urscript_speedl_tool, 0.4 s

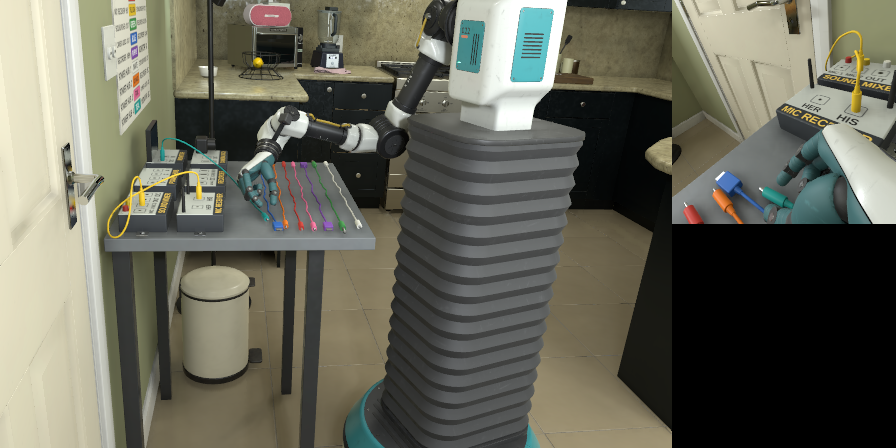R -141 449 1365, 41 68 -61, -83 0 -56, 10, tips 15 29 125, 15 64 126, 6 43 74, -10 40 66, -21 39 59. Base. Camera 1338, 2 34 94, 100 -6 0

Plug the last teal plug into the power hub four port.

speedl(in_tool([-0.005, -0.001, -0.001, 0.00, 0.00, 0.00]), a=5)
rq_move(229)
set_thumb([0.000, 0.000, 0.000])
set_index([0.000, 0.000, 0.000])
set_middle([0.000, 0.000, 0.000])
set_ring([0.000, 0.000, 0.000])
set_little([0.000, 0.000, 0.000])
set_base([0.000, 0.000, 0.000])
